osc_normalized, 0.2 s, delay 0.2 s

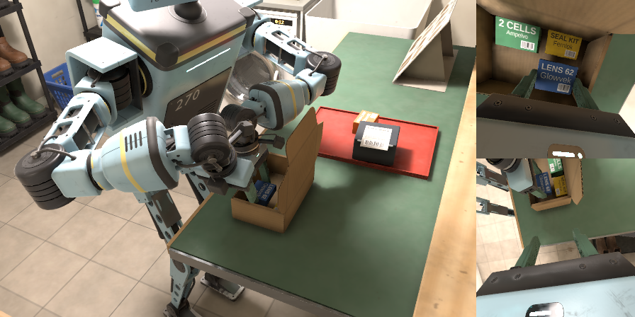R 452 -262 1036, -10 41 -91, 97 22 0, 65. L 382 -87 890, 24 6 -97, 22 -98 -1, 69. Base. Camera 942 -813 1662, -53 61 -59, 78 63 -5

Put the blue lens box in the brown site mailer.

[0.000, 0.000, 0.000, 0.000, 0.000, 0.000, -0.18, 0.008, 0.002, -0.061, 0.000, 0.000, 0.000, -0.06, 0.000, 0.000, 0.000]
